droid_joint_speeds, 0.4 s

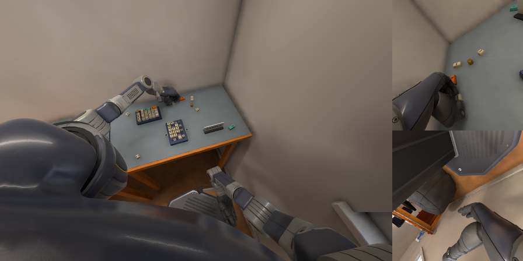R joints -29 20 -38 24 28 -109 8, 108 -149 656, -73 -62 27, -19 -19 -96, 96, tips 15 -12 123, 21 106 124, 4 106 125, -13 107 122, -28 104 102. L joints 57 60 -83 53 94 -48 -53, 595 355 802, 5 -3 -100, -82 57 -6, 6, tips 17 -31 107, 18 -59 109, 6 -43 74, -10 -40 66, -21 -39 60. Torso joints 592. Base. Camera 97 25 1437, 49 18 -86, 34 -94 0

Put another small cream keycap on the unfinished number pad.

[0.00, 0.00, 0.00, 0.00, 0.00, 0.00, 0.00, 0.00, 0.000, 0.000, 0.000, 0.000, 0.000, 0.000, 0.000, 0.000, 0.000, 0.000, 0.000, 0.000, 0.000, 0.000, 0.000, 0.03, 0.01, -0.01, 0.05, -0.02, 0.00, 0.04, 1.00, 0.000, -0.002, -0.005, 0.000, 0.001, -0.005, 0.000, 0.000, -0.008, 0.000, 0.000, -0.008, 0.002, 0.000, -0.008, 0.000, 0.000, 0.000, 0.000]
